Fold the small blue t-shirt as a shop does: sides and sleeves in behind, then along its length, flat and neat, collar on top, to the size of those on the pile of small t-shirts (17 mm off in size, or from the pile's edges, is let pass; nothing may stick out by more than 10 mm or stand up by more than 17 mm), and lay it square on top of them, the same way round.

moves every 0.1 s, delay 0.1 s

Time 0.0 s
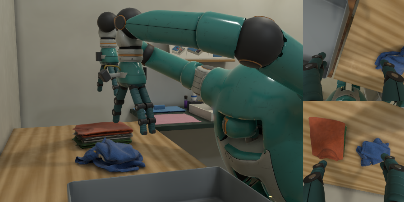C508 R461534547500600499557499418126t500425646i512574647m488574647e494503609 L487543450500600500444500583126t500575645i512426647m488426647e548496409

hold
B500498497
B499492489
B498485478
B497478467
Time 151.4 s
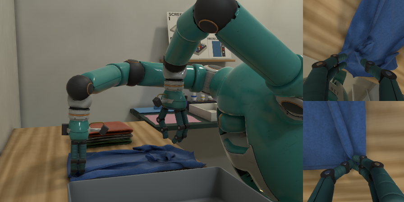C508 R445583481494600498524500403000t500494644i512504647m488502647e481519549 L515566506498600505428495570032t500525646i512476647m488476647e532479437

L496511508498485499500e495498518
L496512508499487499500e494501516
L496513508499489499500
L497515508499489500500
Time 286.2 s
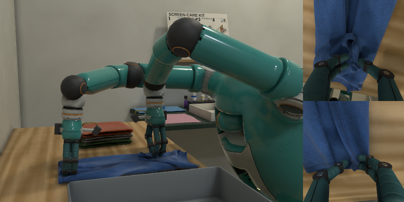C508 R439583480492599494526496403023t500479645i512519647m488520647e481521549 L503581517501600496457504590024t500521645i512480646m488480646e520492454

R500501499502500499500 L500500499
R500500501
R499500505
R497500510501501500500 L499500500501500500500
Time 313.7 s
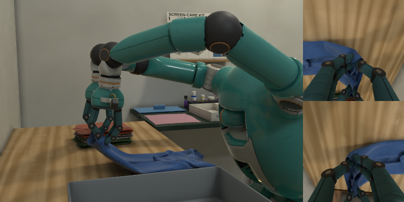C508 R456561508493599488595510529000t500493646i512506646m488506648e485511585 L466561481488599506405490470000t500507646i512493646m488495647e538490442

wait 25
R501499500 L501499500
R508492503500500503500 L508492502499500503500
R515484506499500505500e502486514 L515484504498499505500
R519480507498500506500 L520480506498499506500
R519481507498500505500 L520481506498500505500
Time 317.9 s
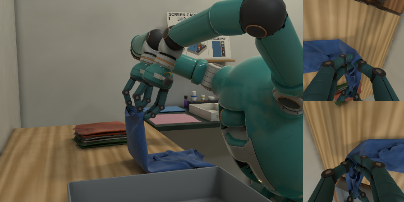C508 R486544518465591479588540526000t500493646i512506646m488506648e490497603 L496544489459591496413460471000t500507646i512493646m488495647e557482427

R522498508499500505500 L522498507499500505500
R521499507499500505500 L521499507498500504500e504497499
R513500504e503493500 L513500504e500501500
hold
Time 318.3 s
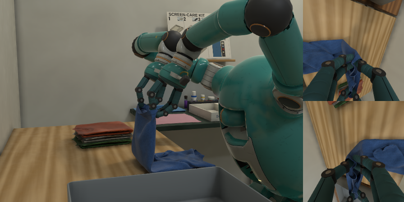C508 R494543521458588478585547525000t500493646i512506646m488506648e491494603 L505543492453588494416453471000t500507646i512493646m488495647e559481427

L500500500500500500500
R499500500
hold
hold
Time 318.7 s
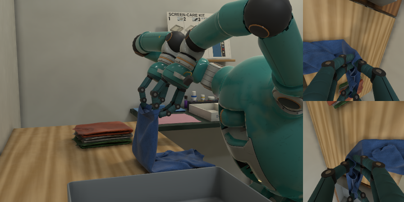C508 R495544521458588478585546525000t500493646i512506646m488506648e491493603 L505544492453588494416453471000t500507646i512493646m488495647e559481427

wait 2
L499500500
R499500500 B499500500
R498500499 L498500499 B498500500
R497500499 L497500499 B497500500
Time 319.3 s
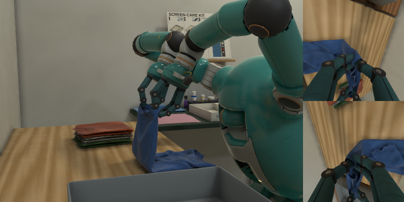C508 R494544521458588478585546525000t500493646i512506646m488506648e492493604 L505544492453588494416453471000t500507646i512493646m488495647e559481427

R496500499 L496500499 B496500500
R495500499 L496500499 B495501500
R495500499499500501500 L495500499 B494501500
R495499498 L494500498 B494500500
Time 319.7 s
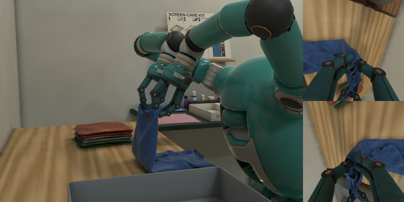C508 R494544521458588478585547525000t500493646i512506646m488506648e493494604 L505544492453588494416453471000t500507646i512493646m488495647e560482427

R494499498 L493500498 B493500500
R492500499 L492500499 B492500500
R491500498 L492500498 B491501500
R491500497 L491500497 B491501500
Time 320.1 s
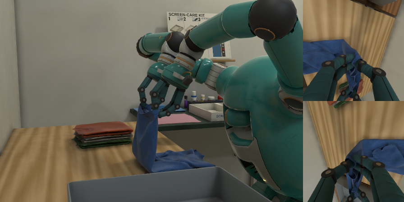C508 R494543521458588477585547525000t500493646i512506646m488506648e496495605 L505544492453588494416453471000t500507646i512493646m488495647e563483428

R490500497 L490500497 B490501500
R490500497 L489500497 B489500500
R489500498 L489500497500500501500 B488500500
R489500497 L489500497 B488500500
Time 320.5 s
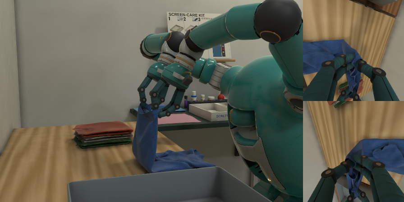C508 R494543521458588477585547525000t500493646i512506646m488506648e500496606 L505544492453588494416453471000t500507646i512493646m488495647e566484429

R488500497 L488500497 B487501500
R487500496 L487500496 B487501500
R487500496 L487500496 B486501500
R486500496 L486500496e497499503 B486501500
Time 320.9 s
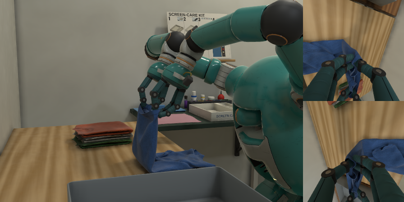C508 R494543521458588477585547525000t500493646i512506646m488506648e505497607 L505544492453588494417453471000t500507646i512493646m488495647e570486431

R485500497 L486500497 B485501500
R485500496 L485499496 B485500500
R485500496 L485500496 B484500500
R485500496500500500500 L484500496 B484501500
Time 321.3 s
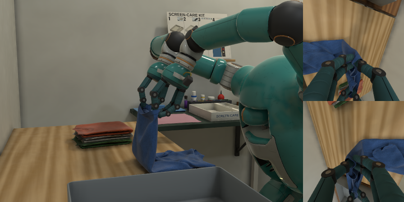C508 R494544521458588477585547525000t500493646i512506646m488506648e511499608 L505544492453588494417453471000t500507646i512493646m488495647e574486434

R485500496 L484500496 B483501500
R484499495 L484500495 B483501500
R483499496 L484499496 B483501500
R483500496e500499496 L483499496 B483501500
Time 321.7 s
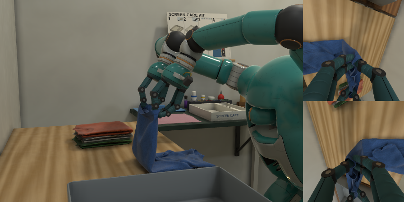C508 R494543521458588478585547525000t500493646i512506646m488506648e517500608 L505543492453588494417453471000t500507646i512493646m488495647e579487437

R483501495 L483500495 B483501500
R484500495 L484501495 B482501500
R483500496 L483500496 B482501500
R483499496 L483500496 B482501500
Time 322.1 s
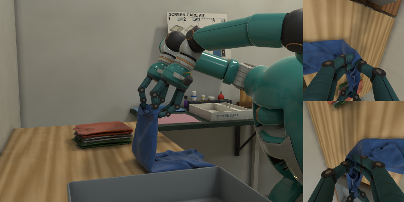C508 R494544521458588478585547525000t500493646i512506646m488506648e524501608 L505544492453588494416453471000t500507646i512493646m488495647e583489441

R483500496 L483500496 B483501500
R483500495 L483500495e494500507 B483501500
R483500495 L483500495 B483501500
R484500496 L484499496 B482500500
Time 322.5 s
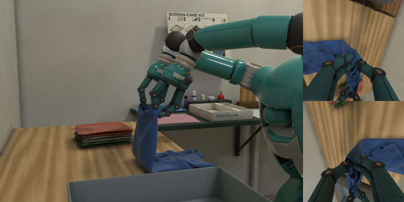C508 R494544521458588478585547525000t500493646i512506646m488506648e531502607 L505544492453588494417453471000t500507646i512493646m488495647e587490445

R484500496 L484500496 B482500500
R484500496 L484500496 B483501500
R484500496 L484500496 B484501500
R484500495 L484500494 B484501500
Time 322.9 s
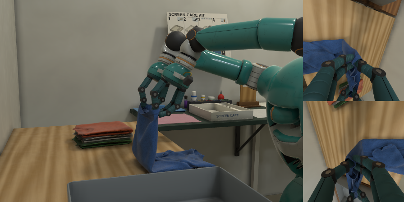C508 R494543521458588478585547525000t500493646i512506646m488506648e537503606 L505543492452588494417453471000t500507646i512493646m488495647e591492450

R484500495 L484501496 B484501500
R485500496 L485500497 B484501500
R486500496 L486500496 B484501500
R486500496 L486500496 B485501500
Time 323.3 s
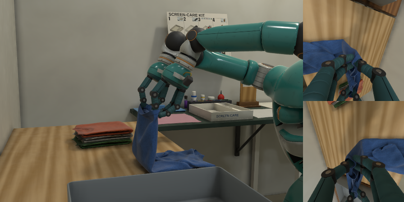C508 R494543521458588478585547525000t500493646i512506646m488506648e544505604 L505544492453588494416453471000t500507646i512493646m488495647e595494454

R486500496e500499489 L486500496 B486500500
R486501497e500499490 L486500497 B486500500
R487500498e500499491 L487500497 B487501500
R488500497500500500500 L488500497 B488501500
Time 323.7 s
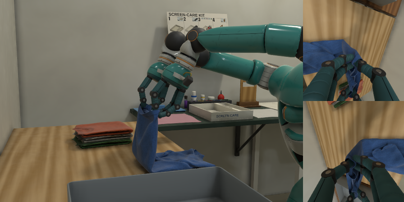C508 R494544521458588478585547525000t500493646i512506646m488506648e550505601 L505544493453588494416453471000t500507646i512493646m488495647e598496459

R488500496 L489500496 B488501500
R489501497 L489500497 B488500500
R490500498 L490499498 B489500500
R491500498 L491500498 B490500500
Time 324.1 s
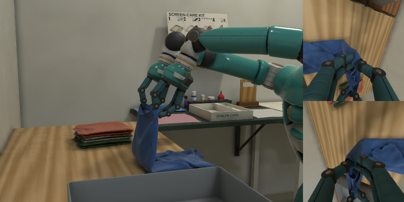C508 R494543521458588478585547525000t500493646i512506646m488506648e555505599 L505543493452588494417453471000t500507646i512493646m488495647e600497463

R491501497 L491501498 B491501500
R491501497 L491501497 B492501500
R492500498 L492500497 B492501500
R494500498 L493500498 B493500500
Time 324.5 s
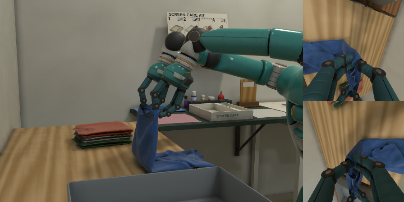C508 R494544521458588478585547525000t500493646i512506646m488506648e559506596 L505544492452588494417453471000t500507646i512493646m488495647e602499467

R495499499 L495499499 B494500500
R495500499 L495500499 B495500500
R495500499 L495500499 B496500500
R496500499 L497500499 B496500500
